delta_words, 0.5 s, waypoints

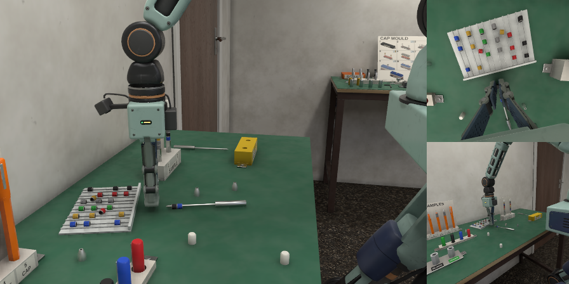R -117 308 680, 0 100 1, -9 -1 100, 8. Base. Camera 340, 0 29 96, 100 0 0

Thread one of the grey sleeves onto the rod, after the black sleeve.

R right 3 down 5 near 1 tipaway 0 close 8 B500500500
